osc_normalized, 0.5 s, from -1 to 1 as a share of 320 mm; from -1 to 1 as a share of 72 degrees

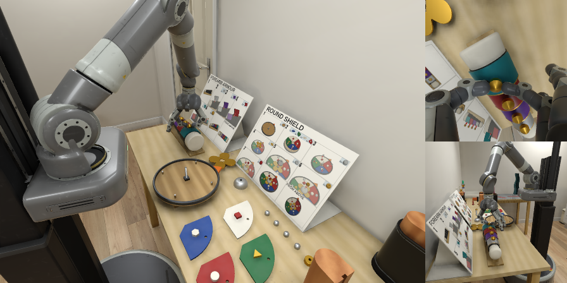R 427 430 116, -3 1 -100, -94 34 3, 17, tips 0 -22 157, 30 95 176, 0 19 158, -30 95 176. Base. Camera 239 -549 657, 25 81 -53, 96 -30 0

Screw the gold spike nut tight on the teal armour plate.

[-0.001, 0.000, 0.017, 0.000, 0.000, 0.000, 0.95, 0.000, -0.044, 0.020, 0.000, 0.000, 0.000, 0.000, 0.066, 0.037, 0.000, 0.000, 0.000, 0.000, 0.000, 0.000]
